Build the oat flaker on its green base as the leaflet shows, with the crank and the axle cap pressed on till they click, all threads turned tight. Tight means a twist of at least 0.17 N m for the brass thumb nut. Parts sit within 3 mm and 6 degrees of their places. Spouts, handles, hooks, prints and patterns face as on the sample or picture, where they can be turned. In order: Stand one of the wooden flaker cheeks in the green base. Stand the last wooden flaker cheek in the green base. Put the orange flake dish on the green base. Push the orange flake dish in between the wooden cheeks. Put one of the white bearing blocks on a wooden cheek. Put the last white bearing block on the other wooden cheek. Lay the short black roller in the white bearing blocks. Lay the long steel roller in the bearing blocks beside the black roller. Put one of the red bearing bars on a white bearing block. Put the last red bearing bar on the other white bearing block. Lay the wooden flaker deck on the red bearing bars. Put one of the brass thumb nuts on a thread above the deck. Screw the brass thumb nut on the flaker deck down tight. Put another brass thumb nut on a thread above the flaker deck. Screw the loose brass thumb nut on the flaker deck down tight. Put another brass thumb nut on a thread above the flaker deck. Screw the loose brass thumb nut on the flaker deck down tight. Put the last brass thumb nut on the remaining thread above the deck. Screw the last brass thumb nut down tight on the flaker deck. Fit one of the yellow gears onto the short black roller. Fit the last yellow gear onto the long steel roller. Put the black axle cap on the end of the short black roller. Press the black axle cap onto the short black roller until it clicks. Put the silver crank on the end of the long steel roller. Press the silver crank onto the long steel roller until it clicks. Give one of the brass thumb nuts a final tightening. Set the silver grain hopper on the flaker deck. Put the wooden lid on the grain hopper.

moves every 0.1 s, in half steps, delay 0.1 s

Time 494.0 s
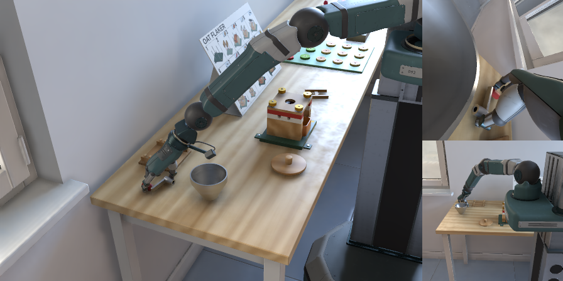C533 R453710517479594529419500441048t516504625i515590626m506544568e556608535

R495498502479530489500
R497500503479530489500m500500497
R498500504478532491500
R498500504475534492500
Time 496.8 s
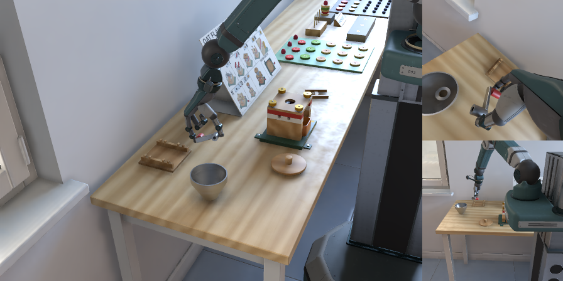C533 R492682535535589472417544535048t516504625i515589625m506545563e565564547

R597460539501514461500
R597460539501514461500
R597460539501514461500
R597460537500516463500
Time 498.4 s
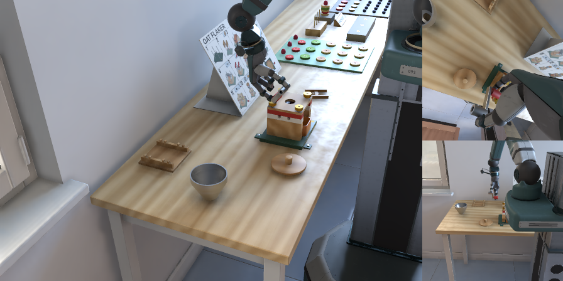C533 R542662554571556457468580551048t516504625i515589625m506545563e579545559

B451500492
B443501491
B438501491
B437501492
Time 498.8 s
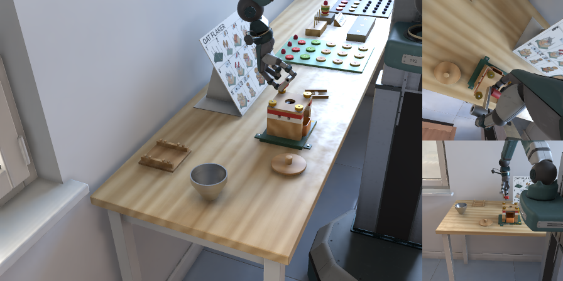C533 R550662574570556456469580551048t516504625i515589625m506545563e587545578

B439500493
B445500493
B452500493
B463500494
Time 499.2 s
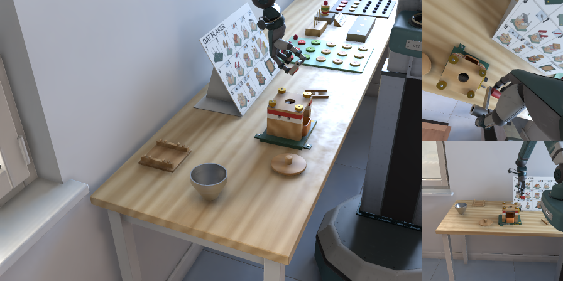C533 R562661601569555454470580552048t516504625i515589625m506545563e598545603

B475500496
B488500498
R498500495
hold
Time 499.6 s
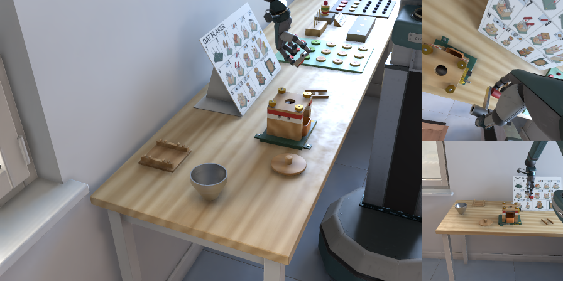C533 R567661613569556453471580552048t516504625i515589625m506545563e604545615

hold
hold
R504526502499498497500
R504558502496494494500
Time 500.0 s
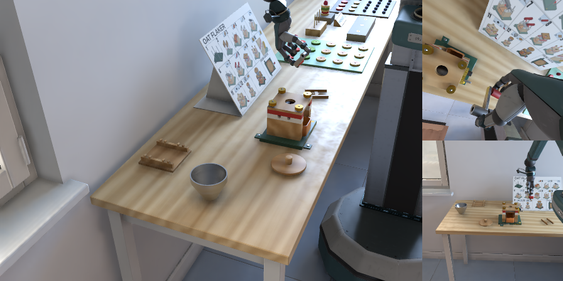C533 R567661612569556453471580552048t516504625i515589625m506545563e604545615

R505588504495492491500
R507604505493492491500
R509610504493490491500
R508606501494490493500
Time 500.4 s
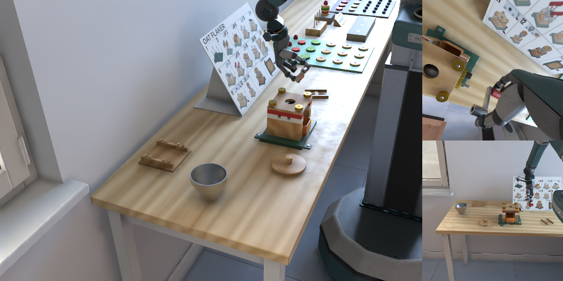C533 R568678613575549455474584548048t516504625i515589625m506545563e594558617

R502584494495492496500
R498554490499494497500
R497526492
hold
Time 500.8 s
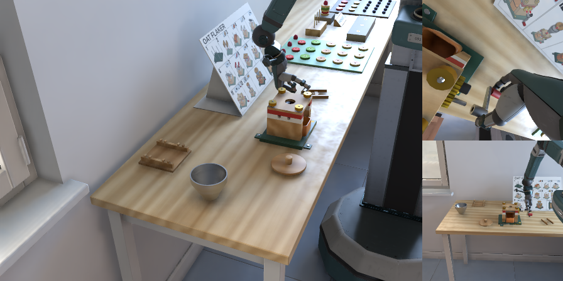C533 R569696613580544458475587543048t516504625i515589625m506545563e586574617

hold
hold
hold
hold
hold
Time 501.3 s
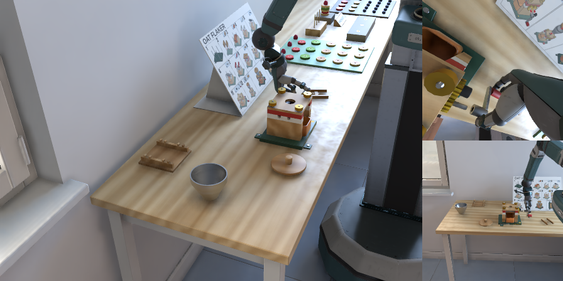C533 R569697612579544458474587543048t516504625i515589625m506545563e586574617

R499498502
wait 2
R500500500
R501500498499498497500
R499504491498494490500
R500506485494492482500
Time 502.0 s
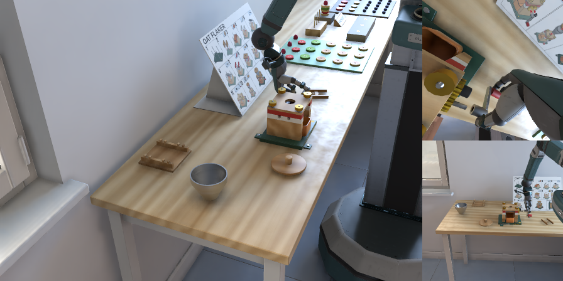C533 R569697612581543459475587542048t516504625i515589625m506545563e586575617

R496504483497494486500
R495502487500498496500
R498500490501500503500
R497498492501500503500
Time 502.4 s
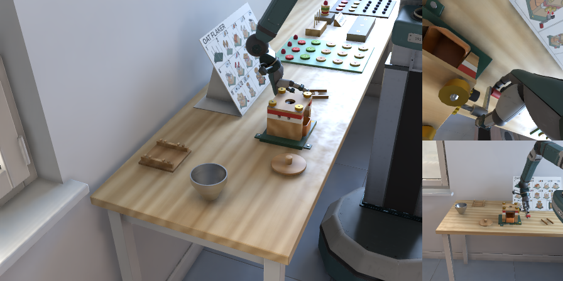C533 R568698609585536461480589540048t516504625i515589625m506545563e583580615

hold
hold
hold
hold
R495500491501500503500
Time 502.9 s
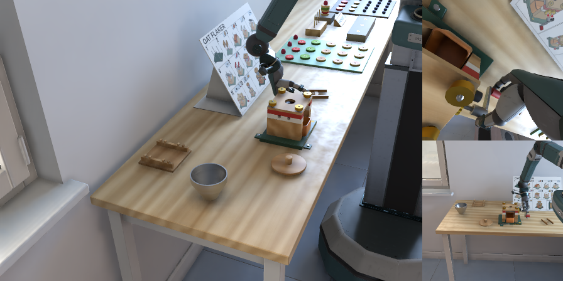C533 R568698608585537462479589541048t516504625i515589625m506545563e584580614

R492498483503500503500
R491498481503498503500
R492498483
R495498491502500501500
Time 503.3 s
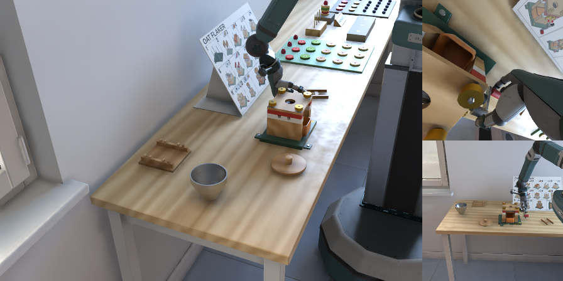C533 R566697606584539463477588542048t516504625i515589625m506545563e583579612

hold
hold
Rt500512500i501488500
Rt500504500i500496500
R500500500t500499500i500501500
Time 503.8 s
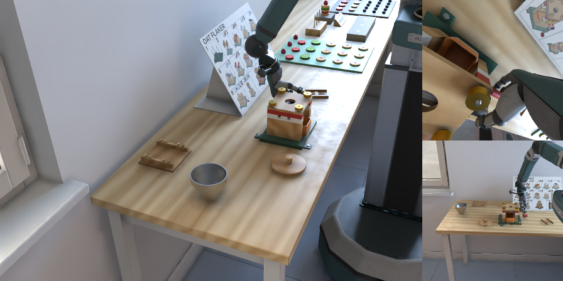C533 R566697604584540463477588543048t516504625i516590625m506545563e583579611

Rt500497500i500503500
Rt500495500i500504500
Rt500494500i500506500m500499505
Rt500496500m500498507
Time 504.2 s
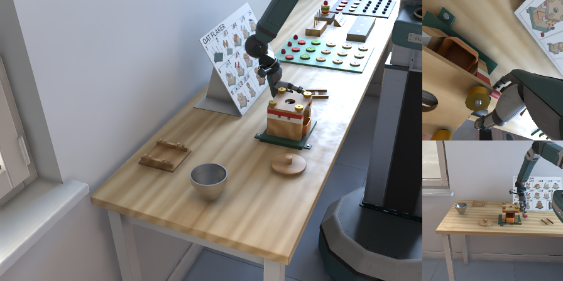C533 R566697604584540463477588543055t516499625i515594625m506545563e583579611

Ri500502500m500499509
Rm500500506
Rm500501504
hold
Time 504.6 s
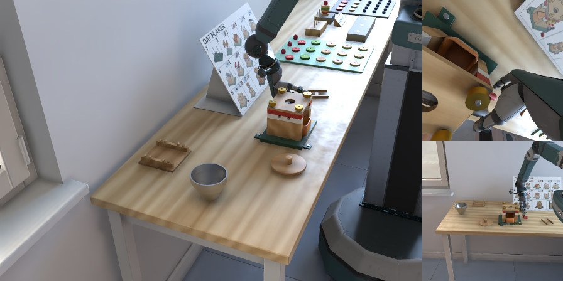C533 R566697604584540463477588543059t516496625i515598625m506543572e583579611

hold
Rm500500501
hold
R497496503
R481486514500504500500
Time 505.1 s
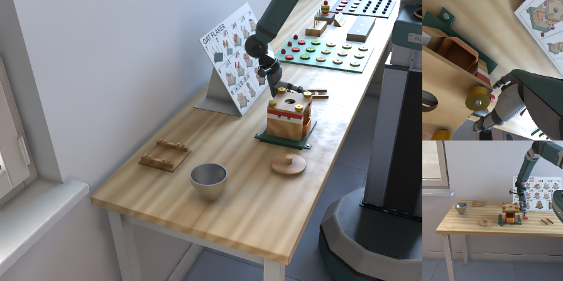C533 R566697605584540463477588543059t515496625i515597625m506544574e583579611

R473472528500508500500
R490456544500510500500
R509448550500512500500
R519452543500512500500
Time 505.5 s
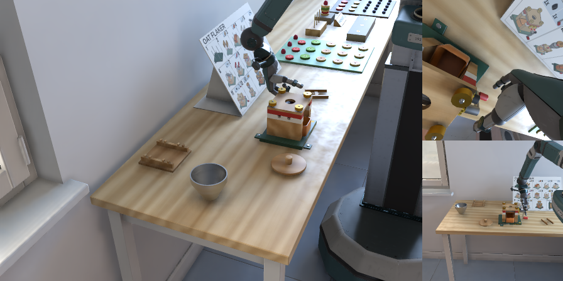C533 R562692610582540459479588544059t516496625i515597625m506544574e585577615

R514468528500508500500
R506484511500504500500
hold
R501500498
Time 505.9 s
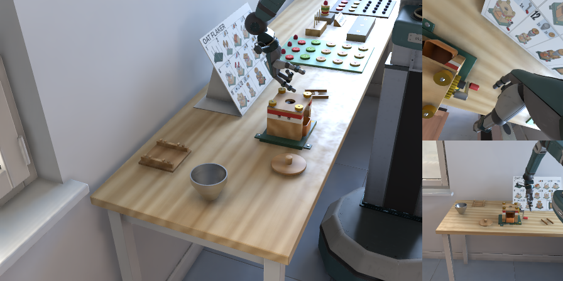C533 R565684617579540454482587545059t516496625i515597625m506544574e588570620

hold
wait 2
Rt508505501i500505499m500500502
Rt538527498i503513496m499503521
Rt556555483i507531485m497538549
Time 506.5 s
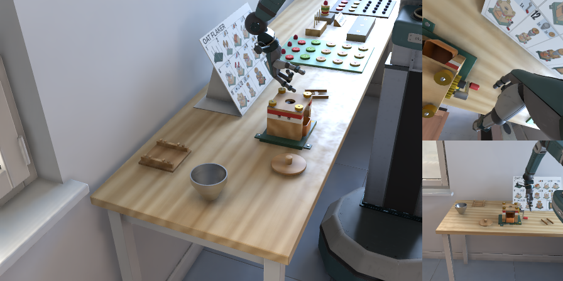C533 R565684616579540454482587545058t521499625i515600625m506543576e588570620

Rt546577464i509538476m497592537
Rt507580453i508528480m499600507
Rt483558464m501567482
Rt488525483i502504496m501523485
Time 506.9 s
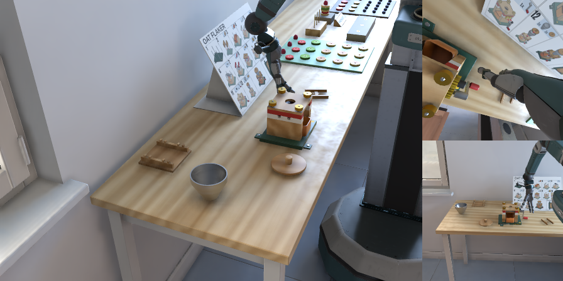C533 R565684616579540454482587545038t573586586i525639602m503637617e588570620

Rt492506498i499495505m501501498
Rt496490509i493471521m500474513
Rt489477513i491439528m500423510
Rt479464509i493421517m501408477
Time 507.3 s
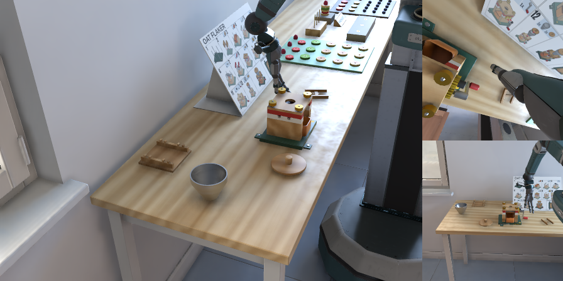C533 R565684616579540454482587545016t558596583i521623615m504630619e588570620

Rt468457497i498437504m502431453
Rt474466492i501467496m502472457
Rt482479493
Rt493492498i500495498
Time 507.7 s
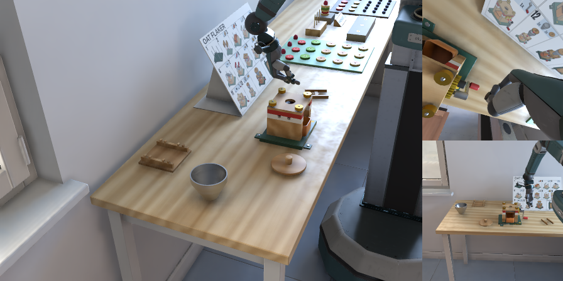C533 R565684616579540454482587545000t528550583i517551625m506545578e588570620

Rt496496498m500499498
R498496495504504506500i500496499
R497492488509508515500
R493486480514512523500i500499500
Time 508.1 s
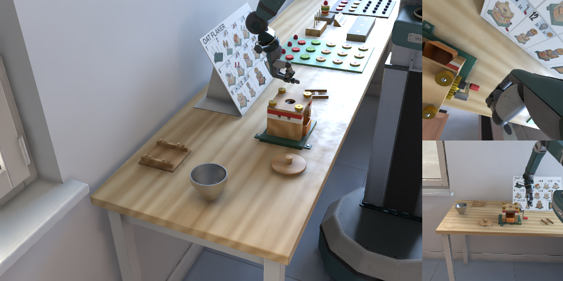C533 R565684616577544453480586547000t522545580i517546624m506543574e589569619

R494482474517518531500i500502501
R493482471517520537500
R494482469514522539500
R494480469511522540500
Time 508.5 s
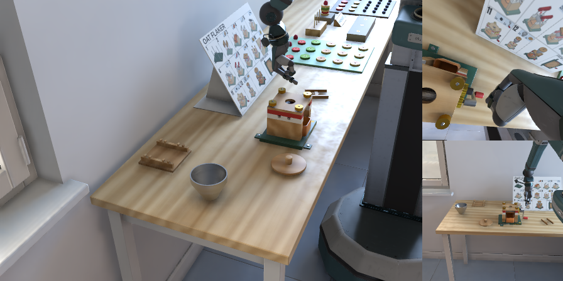C533 R562681610557565451468573560000t521544580i517548625m506543574e595556615

R494482467509522541500
R496482468504522541500
R498484469503524540500
R496484468500524541500
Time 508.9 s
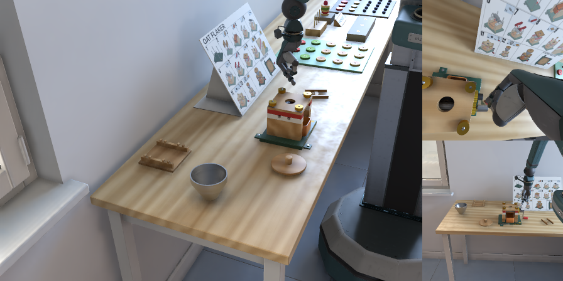C533 R560678603526581448459559570000t521544580i518548625m506543574e605544610

R496486468495522542500
R497488466494522541500
R499488467489522541500
R499488467487520542500
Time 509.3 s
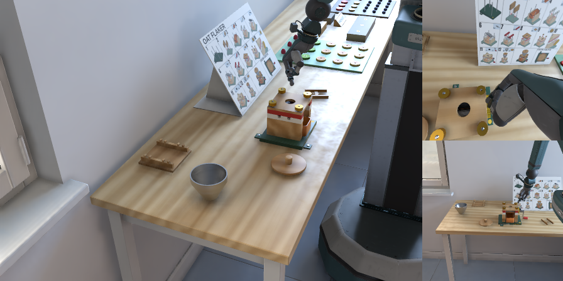C533 R558675596492582443455548575000t521544580i518548625m506543574e611538606

R498490469485518541500
R499490467481518540500
R499492467479518539500
R499492467477514538500
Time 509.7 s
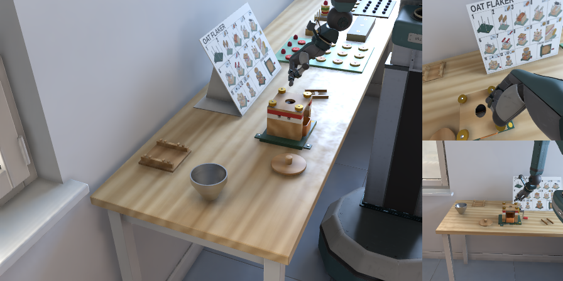C533 R557672589461567437452543576000t521544580i518548625m506543574e609539602

R498492469476514537500
R498492469471512538500
R498492469469510537500
R498494469470508535500
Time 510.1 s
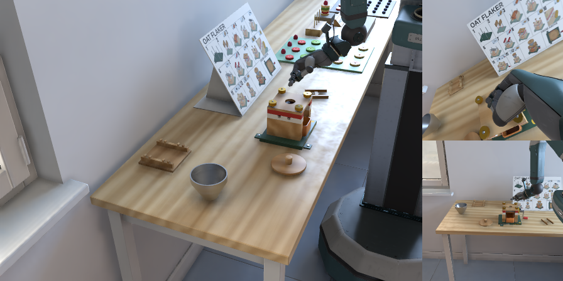C533 R556670582440541432447544573000t521544580i518548625m506543574e601548597

R496496472469506532500
R499496478473504528500
R499496482481502520500
R499498491489500511500
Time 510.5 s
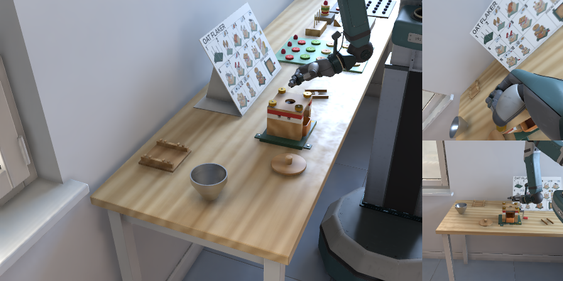C533 R555668577431513429440546566000t521544580i518548625m506543574e591563591

R499500497496500505500
hold
hold
B498500500
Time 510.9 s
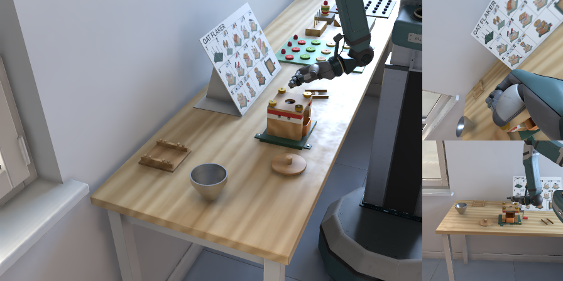C533 R555667576431508428439546564000t521544580i518548625m506543574e590566590

B489500500
B475500501
B460500502
B450500503
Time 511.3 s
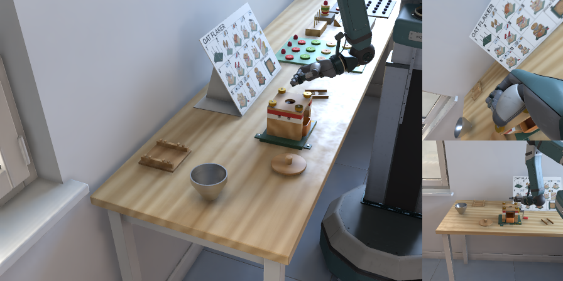C533 R558667582431508428439546564000t521544580i518548625m506543574e592566594

B444500504
B444500504
B450500504
B460500503
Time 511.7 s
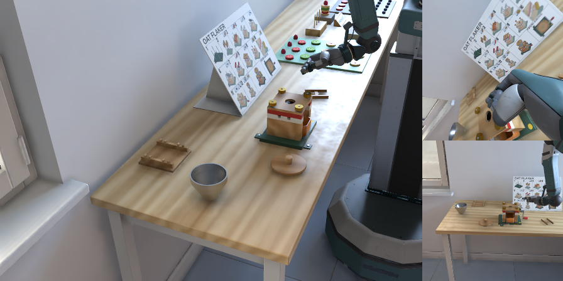C533 R569667602432508427438546563000t521544580i518548625m506543574e603566614

B473500502
hold
hold
hold
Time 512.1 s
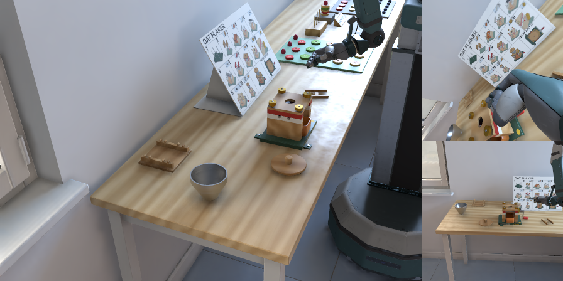C533 R574667610432508427438546563000t521544580i518548625m506543574e608566624

hold
hold
hold
hold
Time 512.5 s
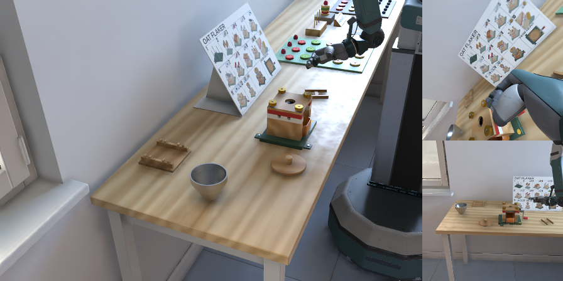C533 R573667610432508427438546563000t521544580i518548625m506543574e608566624

hold
hold
hold
R500520500498502495500
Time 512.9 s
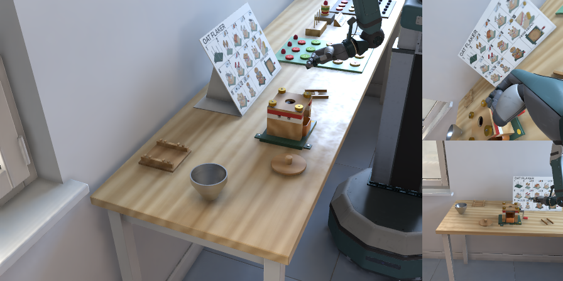C533 R573667610432508427438546563000t521544580i518548625m506543574e608566624

R500542500494502489500
R501564498493504482500
R501576498490506476500
R501582498490506476500
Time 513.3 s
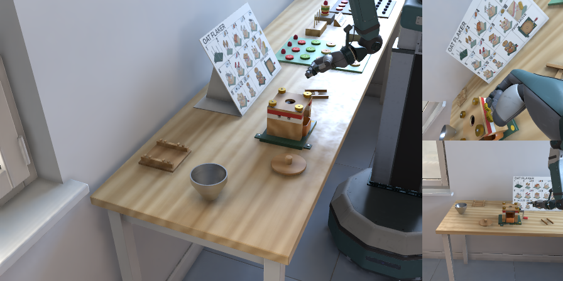C533 R573678610431511428444555562000t521544580i518548625m506543574e606572623

R499576497491506479500
R496552490494502484500
R494524484498498490500
R494508489
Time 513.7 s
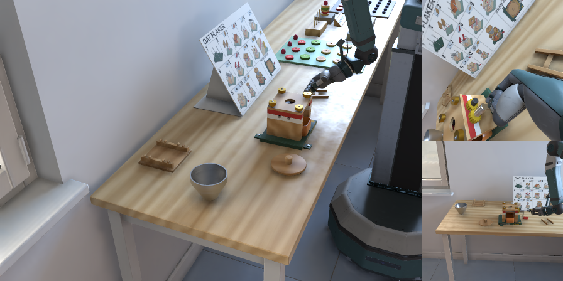C533 R573691608431516429454565560000t521544580i518548625m506543574e603581621

R497502497
hold
hold
R498500495
R494500489500498500500
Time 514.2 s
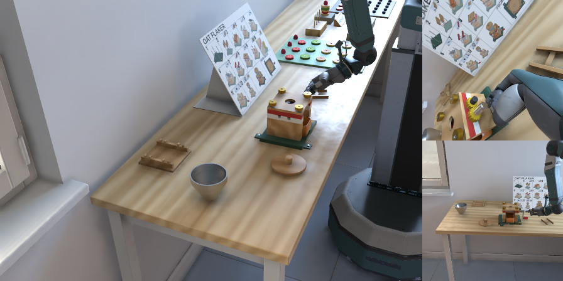C533 R572692607432517429454566560000t521544580i518548625m506543574e604580620

R493500486500498500500
R493500486500498500500
R496500490500498500500
R497500492500498500500
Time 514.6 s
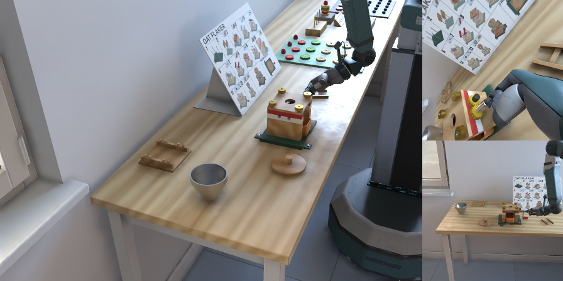C533 R571692604433517428453566559000t521544580i518548625m506543574e604580619

R497500492
R495500491
Ri499500500
hold
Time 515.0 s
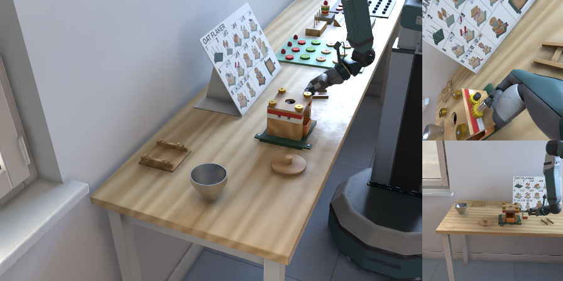C533 R571692604434517427453566558000t521544580i518548625m506543574e604580618

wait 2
R501502503i500499500
R506502511500502500500
R510500517500504500500
R510500517500504500500
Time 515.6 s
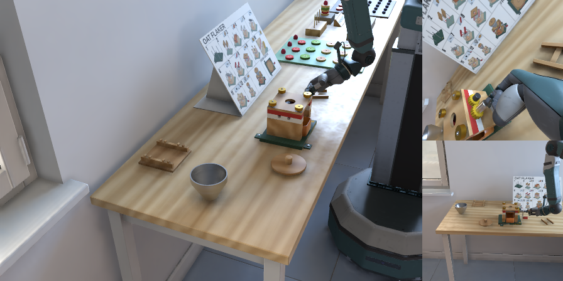C533 R571692604433517428453566559000t521544580i517547624m506543574e604580619

R506500511i500501500
hold
hold
hold
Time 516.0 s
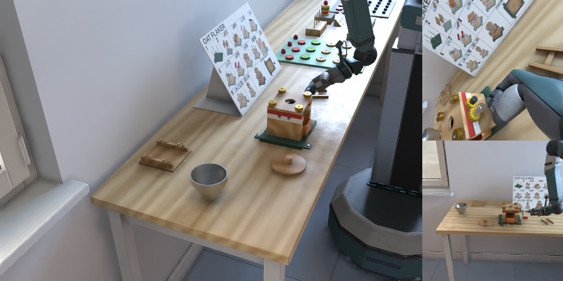C533 R572692607432517429454566560000t521544580i517548624m506543574e604581620

Rt499500508i499508503m500500504
Rt498491530i499527505m499502521
Rt495467543i501544503m498522542
Rt495449533i503541499m498555544
Rt497455514i504531495m499553528
